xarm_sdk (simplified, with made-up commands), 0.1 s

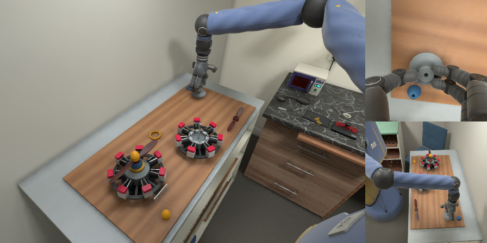R 903 -468 49, 0 0 -100, -32 95 0, 24, tips 0 -25 158, 15 22 160, -15 21 160. Base. Camera 249 267 672, 54 -51 -66, -66 -75 4
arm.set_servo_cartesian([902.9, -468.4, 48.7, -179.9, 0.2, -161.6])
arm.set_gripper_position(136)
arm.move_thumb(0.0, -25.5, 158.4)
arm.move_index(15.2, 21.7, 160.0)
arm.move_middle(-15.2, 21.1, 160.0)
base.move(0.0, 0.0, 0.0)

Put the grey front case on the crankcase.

arm.set_servo_cartesian([886.3, -450.6, 72.4, -179.9, 0.2, -161.6])
arm.set_gripper_position(53)
arm.move_thumb(0.0, -20.4, 156.6)
arm.move_index(15.2, 18.3, 158.6)
arm.move_middle(-15.2, 16.7, 158.0)
base.move(0.1, 0.0, 0.0)
